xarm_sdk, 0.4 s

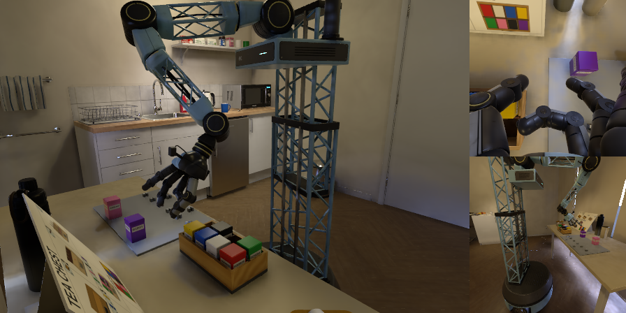R 552 274 135, 62 16 -77, 30 -95 5, 61, tips 0 -43 176, 30 115 165, 0 41 178, -30 -26 119. Base. Camera 648 1060 481, -35 -90 -25, -93 37 -2
arm.set_servo_cartesian([551.6, 274.0, 134.9, 176.4, -39.9, 20.0])
arm.set_gripper_position(338)
arm.move_thumb(0.0, -43.2, 175.5)
arm.move_index(30.3, 115.3, 164.5)
arm.move_middle(0.0, 40.6, 178.2)
arm.move_ring(-30.3, -25.5, 118.9)
base.move(0.0, 0.0, 0.0)

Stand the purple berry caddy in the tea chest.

arm.set_servo_cartesian([623.4, 218.0, 128.1, 178.0, -39.8, 20.0])
arm.set_gripper_position(336)
arm.move_index(30.3, 116.0, 164.0)
arm.move_middle(0.0, 41.1, 178.3)
arm.move_ring(-30.3, -25.2, 119.1)
base.move(0.2, 0.0, 0.0)
